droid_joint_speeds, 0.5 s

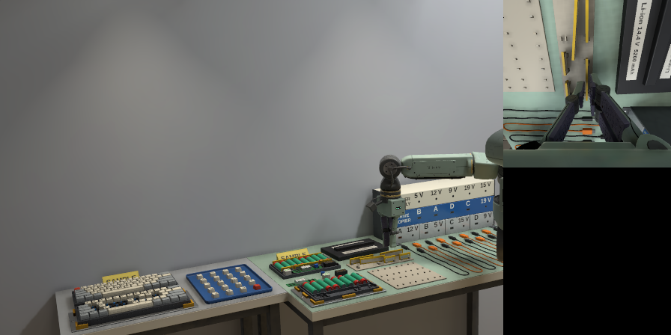R joints 62 108 -86 104 -72 90 -33, 707 -67 856, 0 0 -100, 97 -25 0, 8. Torso joints 561. Camera -548 1328 1453, 81 -56 -18, -58 -82 -6

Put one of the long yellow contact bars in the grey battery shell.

[0.00, -0.02, -0.02, 0.01, -0.02, -0.02, 0.01, 0.92, 0.000]
